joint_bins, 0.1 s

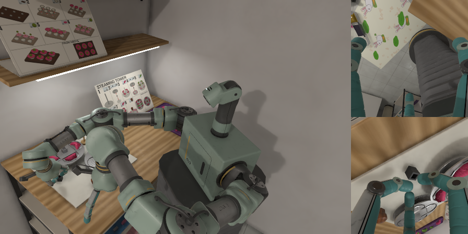R joints 90 20 -105 49 -138 121 -81, 617 -311 883, -16 -39 -91, -34 -84 42, 17, tips 0 -2 137, 21 12 141, -20 11 141. L joints 113 20 -87 97 -109 120 -52, 450 50 1105, 0 0 -100, 0 -100 0, 142, tips 0 82 147, 71 -41 147, -71 -41 147. Torso joints 335. Base. Camera 522 495 1721, -43 -72 -55, -89 43 13

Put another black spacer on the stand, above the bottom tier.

128 128 128 128 128 128 128 39 128 127 130 130 129 129 127 129 129 128 128 128 128 128 128 128 255 128 128 128 128 128 128 128 128 128 128 128 128 128
